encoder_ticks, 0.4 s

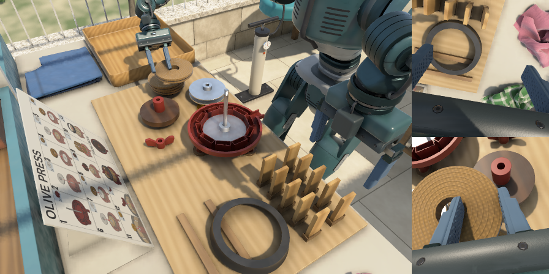R joints 75 72 -90 91 -45 58 -81, 469 -285 156, 14 74 -66, 98 -18 0, 43. L joints -20 127 20 108 122 -77 27, 403 356 305, 0 0 -100, 0 100 0, 110. Torso joints 422. Base. Camera 768 524 694, -35 -61 -71, -86 51 -1
2905,2870,1022,3088,1532,2708,1132,43,1824,3491,2275,3273,3439,1174,2351,110,422,0,0,2048

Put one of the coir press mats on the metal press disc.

3001,2828,1009,3246,1437,2638,1370,33,1825,3490,2275,3273,3439,1173,2352,110,422,0,0,2048
